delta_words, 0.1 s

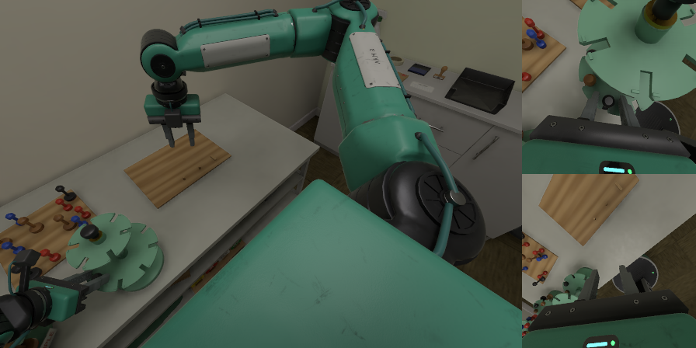R -205 375 415, -11 99 -1, 97 11 20, 39. L -401 559 130, 11 82 57, 98 0 -18, 37. Base. Camera 681, 0 78 63, 100 0 0

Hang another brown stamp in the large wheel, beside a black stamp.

R right 0 L left 1 up 8 near 5 B500500500
